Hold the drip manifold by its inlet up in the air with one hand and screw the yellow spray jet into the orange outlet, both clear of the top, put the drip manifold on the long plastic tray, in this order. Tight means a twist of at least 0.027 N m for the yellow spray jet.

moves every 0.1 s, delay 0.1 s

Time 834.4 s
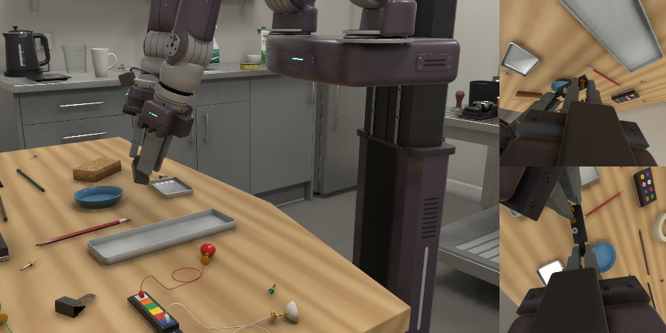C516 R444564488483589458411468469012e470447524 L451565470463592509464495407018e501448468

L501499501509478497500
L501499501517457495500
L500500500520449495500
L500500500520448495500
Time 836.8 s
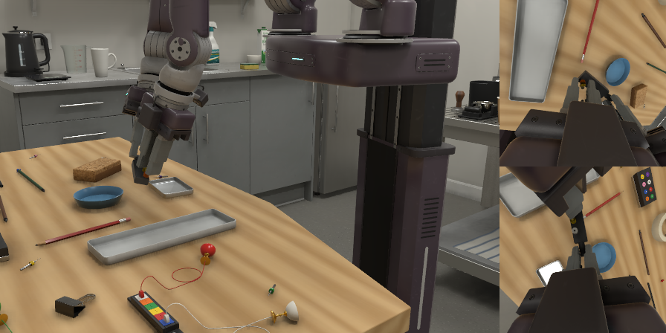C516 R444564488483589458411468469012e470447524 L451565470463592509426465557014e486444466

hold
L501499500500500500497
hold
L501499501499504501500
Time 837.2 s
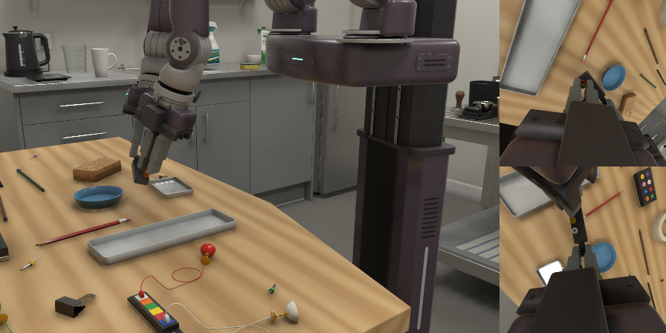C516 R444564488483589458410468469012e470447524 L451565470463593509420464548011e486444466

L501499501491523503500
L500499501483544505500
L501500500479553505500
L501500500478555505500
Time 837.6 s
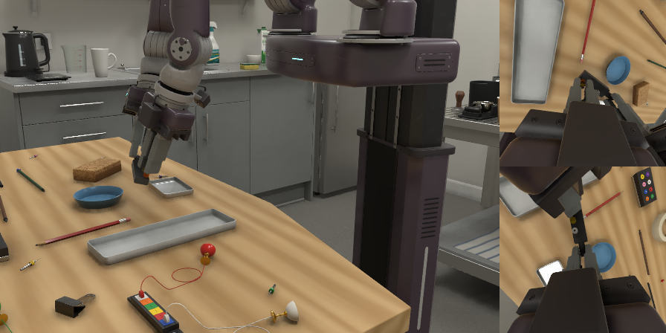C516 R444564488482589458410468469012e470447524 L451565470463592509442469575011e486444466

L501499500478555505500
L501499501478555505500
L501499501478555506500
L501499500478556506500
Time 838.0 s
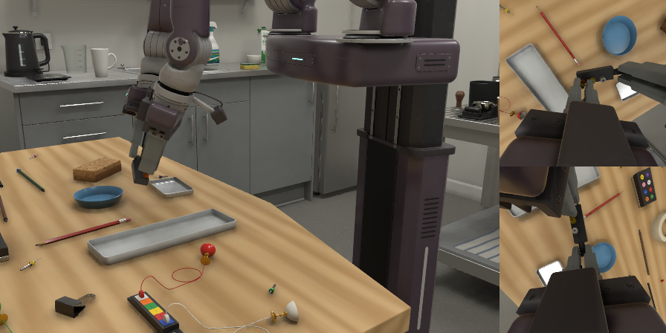C516 R444564488483589458410468469012e470447524 L451565470463592509518498598011e488444466

L501499500479555505500
L501500500478555505500e502501500
L501500500478555506500
L501499500478555506500
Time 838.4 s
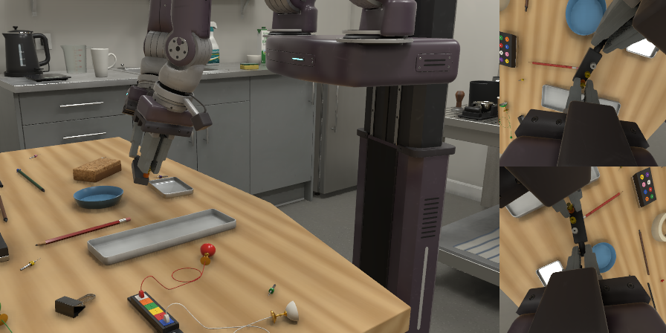C516 R444564488482589458410468469012e470447524 L451565470463592510582528550011e489445466

L501499500478555506500
L501499501478555506500
L501499501478555506500
L501499500478555506500
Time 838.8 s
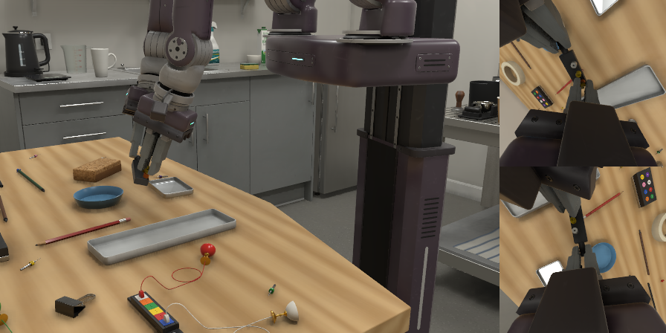C516 R444564488483589458410468469012e470447524 L451566470463592510586538465011e492446467

L501499500478555506500
L501499500478554505500
L501499500478554505500
L501499501479555506500
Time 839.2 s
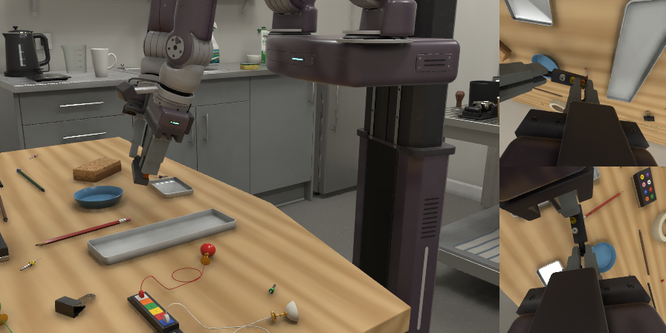C516 R444564488483589458410468469012e470447524 L451566470463592509528520406011e497447467

L501499501479555506500
L501500501480551505507
Re499500500 L501500500487532503500e509505501
L501499500496512501500
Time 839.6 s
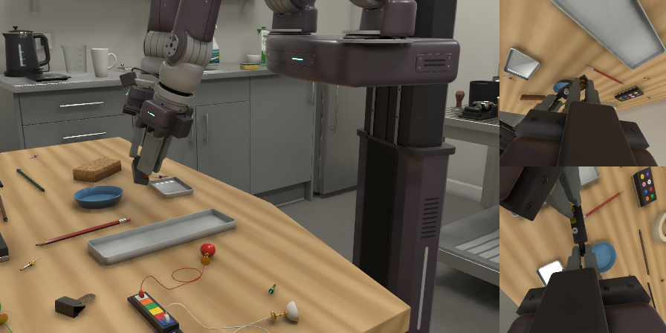C516 R444564488483589458410468469012e470447524 L451566470463592509450489414018e501449468

hold
hold
hold
hold
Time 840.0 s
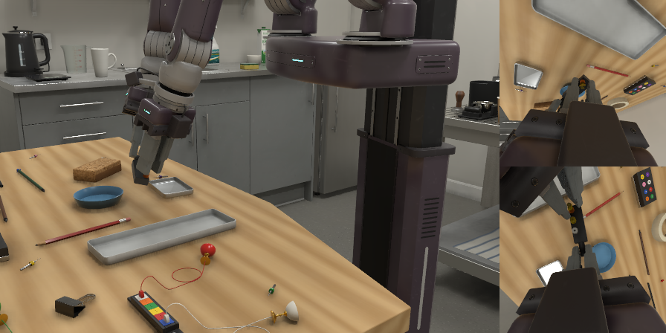C516 R444564488483589458411468469012e469447524 L451566470463593510442485420018e502449468

L501500501509477498500
L500500501518454496500
L500500501521444495500
L501500500521444494500
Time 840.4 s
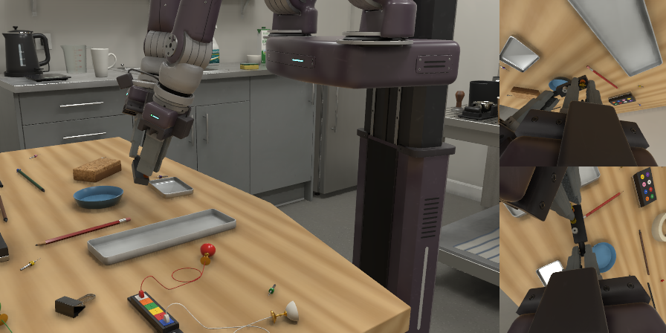C516 R444564488483589458411468469012e469447524 L451566470463592510481502402018e501449468

L501499500522444494500
L501499500522445495500
L501499501522444495500
L501499501521444494500
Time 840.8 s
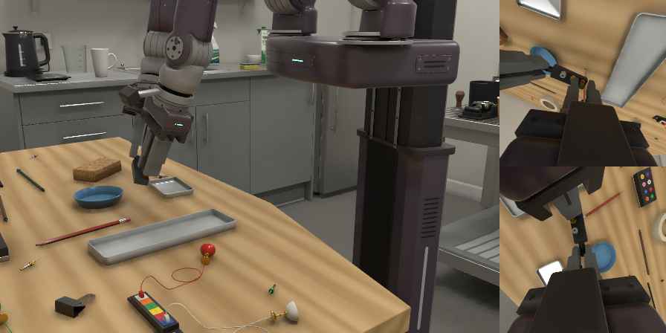C516 R444564488483589458411468469012e469447524 L451566470463592510551529419018e497447467

L501499501521445494500
L501499500522444495500
L501499500522445495500
L501500500522445494500
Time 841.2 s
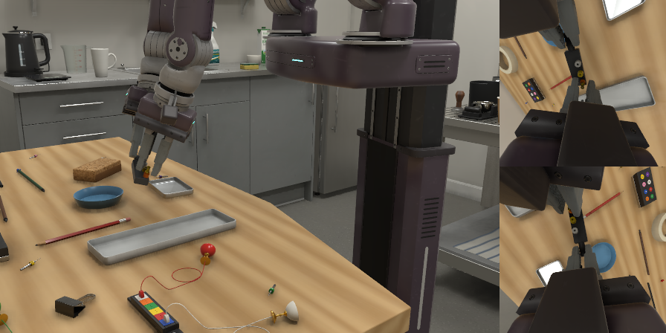C516 R444564488483589458411468469012e469447524 L451566470463592509593537505018e492446467

L501500501522444494500
L501499501521445495500
L501499501522444495500
L501499500522444494500
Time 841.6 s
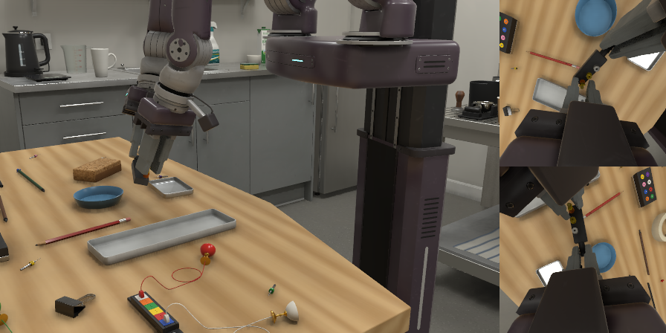C516 R444564488483589458411468469012e469447524 L451566471463592509557515581018e489445467

L501499500522445494500
L501499500522444495500
L501499500522443495500
L501500501522444495500
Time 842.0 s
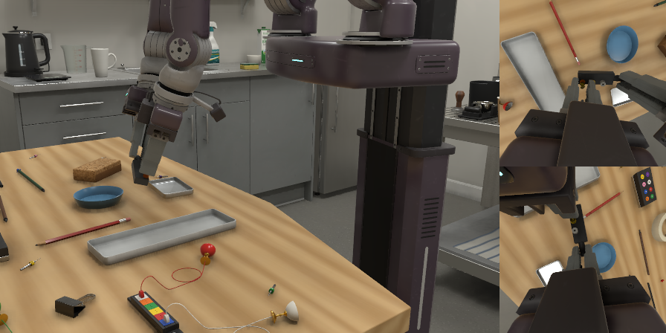C516 R444564488483589458411468469012e469447524 L451566470463592509479482596018e487444467

L500499501522444495500
L501499501521448495497
L501499500513467497500
L501500500505488499497
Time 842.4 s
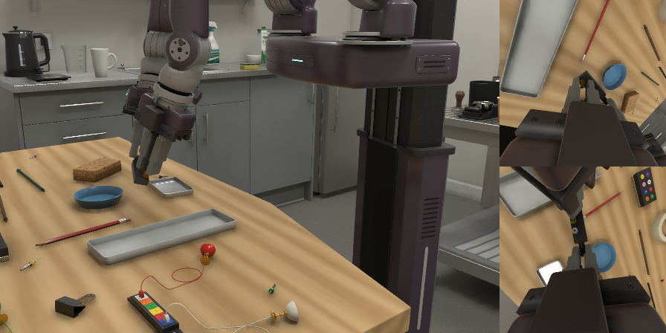C516 R444564488483589458411468469012e469447524 L451566471463593509419463546015e486444466

hold
L501499501500500500497
hold
L501499500500500500497
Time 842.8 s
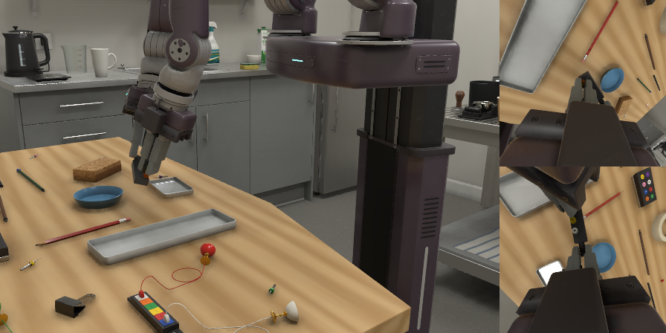C516 R444564488483589458411468469012e469447524 L451566471463593509417463541007e486444466

hold
L501499500499504501500
L501499500491522503500
L501499500483541504500
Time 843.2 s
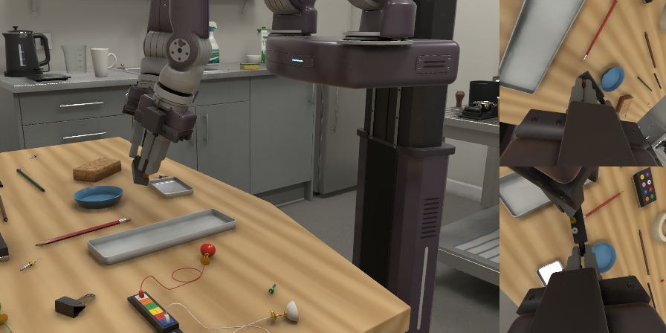C516 R444564488483589458410468469012e469447524 L451566470463592510420463547006e486444466

L501499501480551505507
L501499501480552505500
L500499500479553505500
L501500500479553505500
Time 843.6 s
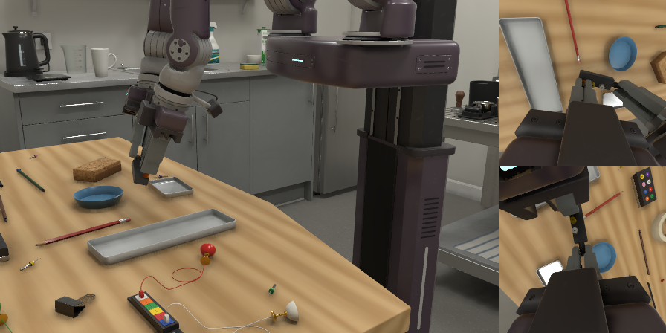C516 R444564488483589458410468469012e469447524 L451566470463592510477481596006e487445466

L501499501479552505500
L501499501479552506500
L501499501479553506500
L501499500480552505500e501501500
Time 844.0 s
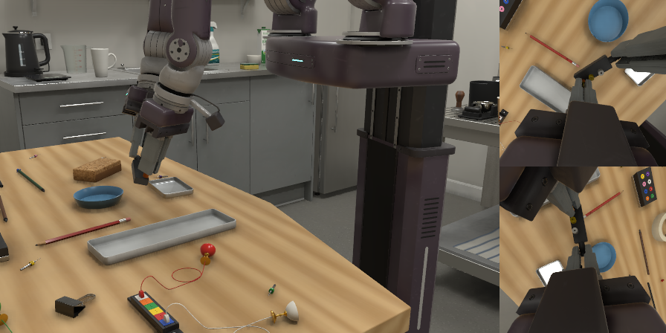C516 R444564488483589458410468469012e469447524 L451566470463592509544509589006e489445467

L501499500479552505500
L500500501479553505500
L501500501479553505500
L501499501480553506500
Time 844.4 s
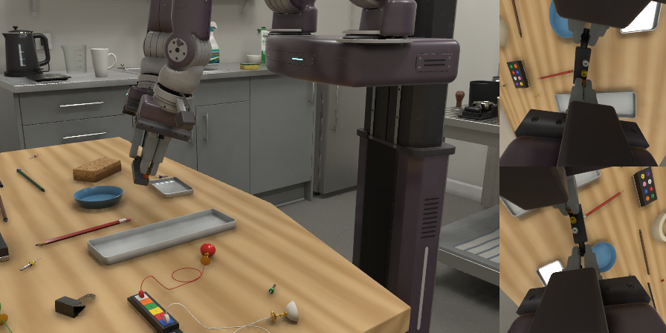C516 R444565488483589458410468469012e469447524 L451566470463593509592535516006e490446467

L501499501480553506500
L501499501479553505500
L501499501479552505500
L501500501480552506500
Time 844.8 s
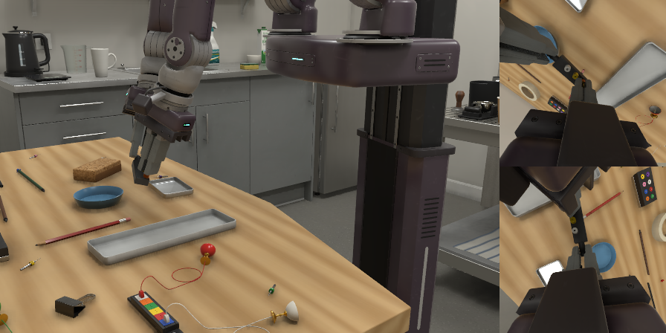C516 R444564488483589458411468469012e469447524 L451566470463593509570534437006e494447467

L501500501480552506500
L501499500481549505512
L501499500488531503500
hold
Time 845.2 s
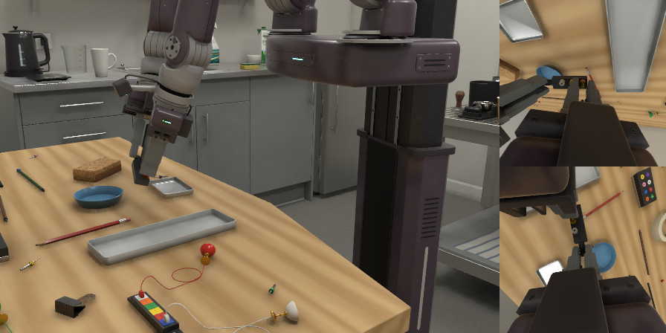C516 R444564488483589458411468469012e469447524 L451566470463592509507513401018e499448468

hold
hold
hold
L502499501509478498497
L501500501517456496496
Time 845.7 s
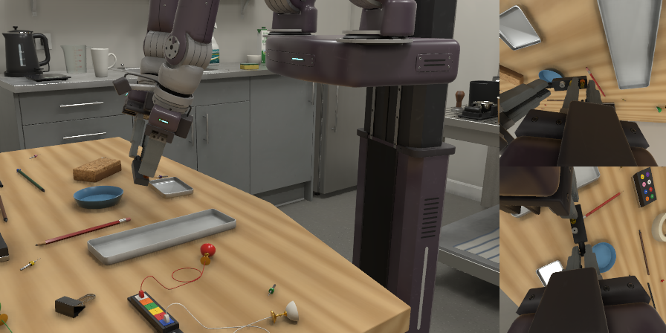C516 R444564488483589458411468469012e469447524 L451566470463592509503511401018e499449467

L501500501521446495500
L501499500521445494500
L500499500521446494500
L500499501521446495500
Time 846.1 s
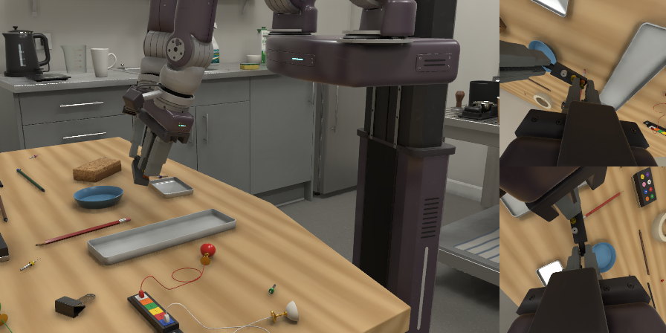C516 R444564488483589458411468469012e469447524 L451566471463592509559531426014e495447467

L501499501521447495500
L501499500521447495503
L501499500521446495500
L501499500521447495500
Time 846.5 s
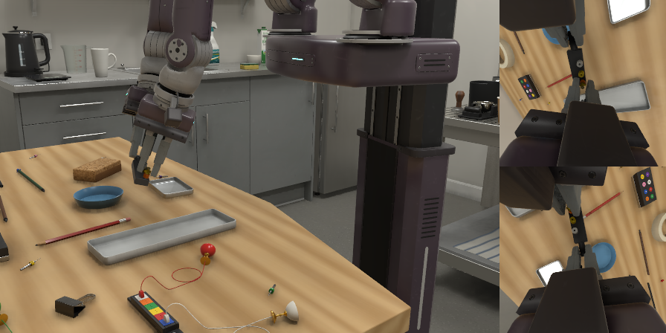C516 R444564488483589458411468469012e469447524 L451566471463592510593537503015e491446467

L501499501521447494500
L501500501521446494500
L501500501521446495500
L501499500521446495500
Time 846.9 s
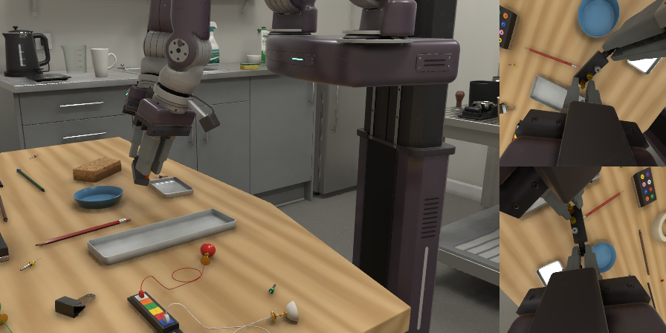C516 R444564488483589458411468469012e469447524 L451566471463593509554513583017e488445467

L501499500521446495500
L501499500520450495497
L501499501513468497496
hold
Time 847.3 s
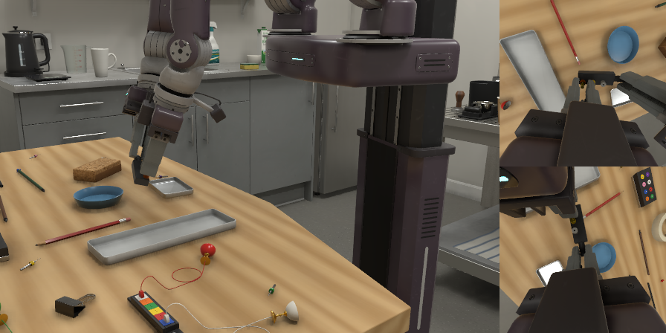C516 R444564488483589458411468469012e469447524 L451566470463592509479482596014e487445466

L501499500501499500497
L501500500
L501500500500500500497
hold
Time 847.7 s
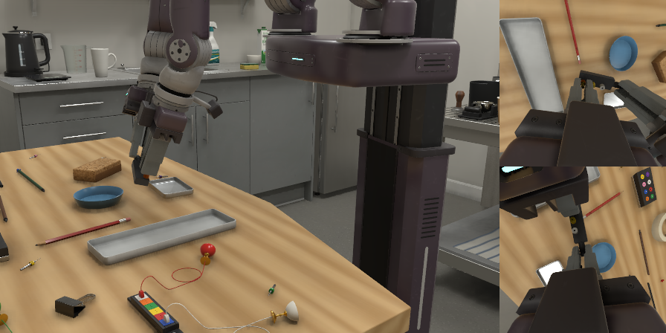C516 R444564488483589458411468469012e469447524 L451566470463592510469478593010e486445466

hold
L501499501498504501500
L501499501491523503500
L500499501483543504509
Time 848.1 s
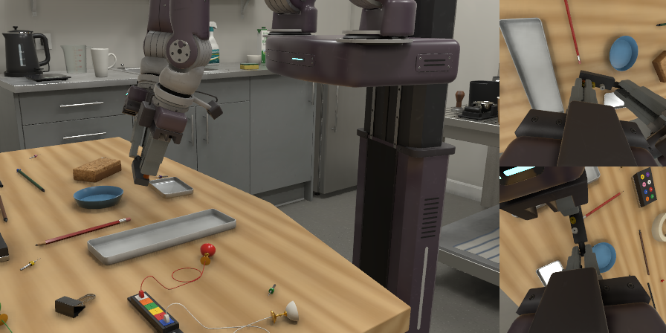C516 R444564488483589458411468469012e469447524 L451566470463592509471479593006e486445466

L501499500479552505500
L501499500479554506500
L501499501478555506500
L501499501478555505500
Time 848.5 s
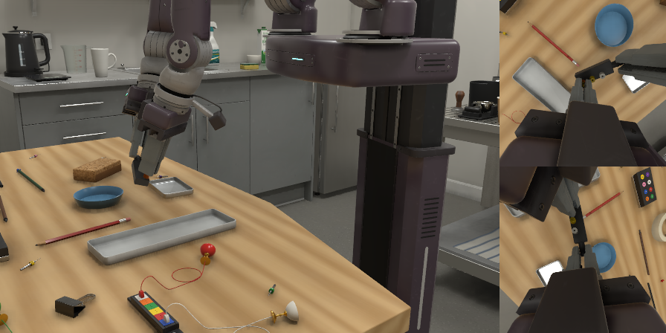C516 R444564488483589458410468469012e469447524 L451566470463592510540507591006e488445466

L501499501478555505500
L501499500479554505500
L501499500482545505500
L501499500486536504500
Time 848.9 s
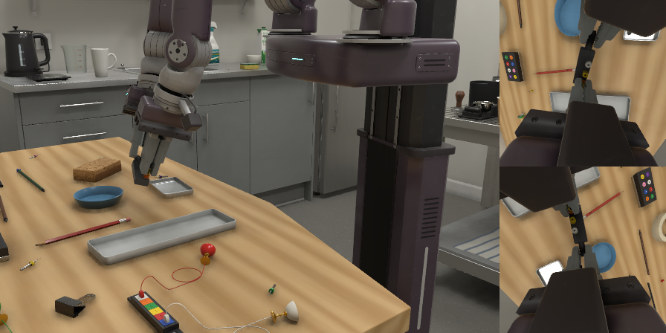C516 R444564488483589458411468469012e469447524 L451566470463593509590533529007e491446467

L501499501488531503500
L501499501488531503500e501501500
L501499501488531503500
L501499500489528503509
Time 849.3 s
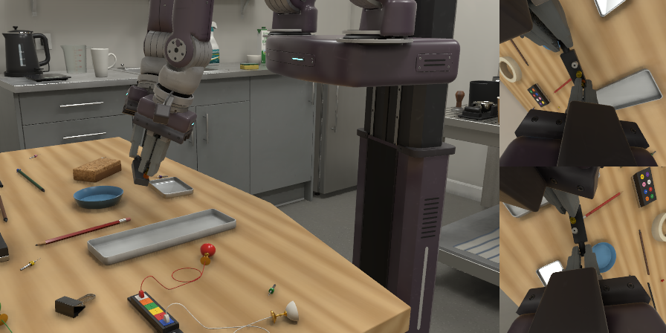C516 R444564488483589458410468469012e469447524 L451566470463593509591538482007e492446467

L501499500493518502500
L501499500497507501509
hold
hold
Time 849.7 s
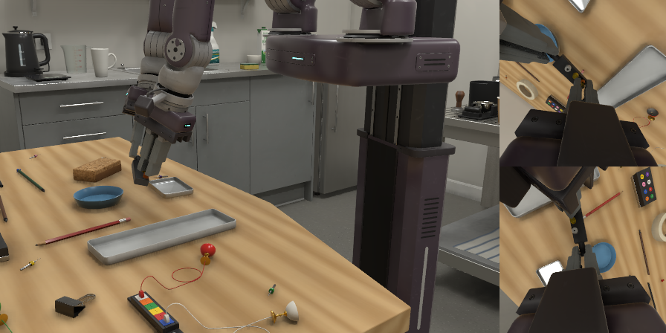C516 R444564488482589458410468469012e469447524 L451566470463592509578536449010e493447467

hold
hold
L501499501500500500516
hold
hold
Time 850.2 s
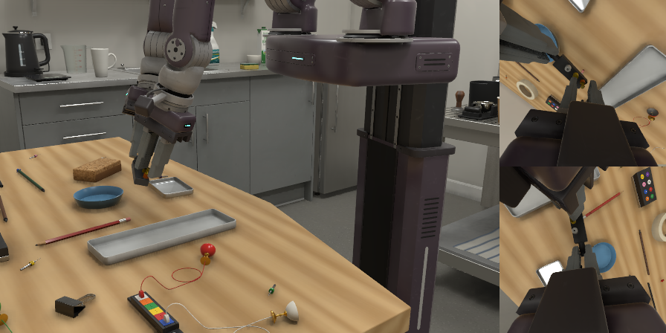C516 R444564488483589458410468469012e469447524 L451566470463593509578536449026e494447467

hold
L503494500
L507485499
L509480498
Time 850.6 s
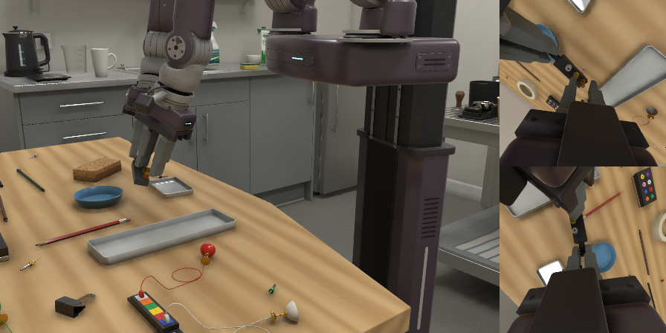C516 R444564488483589458410468469012e469447524 L451564470463593509578536449026e494446467

L508481498
R504497505498506498500 L509480491502498503500
R510493513495518495500 L513476477505493507500
R516488520493528493500 L517471469507490511500
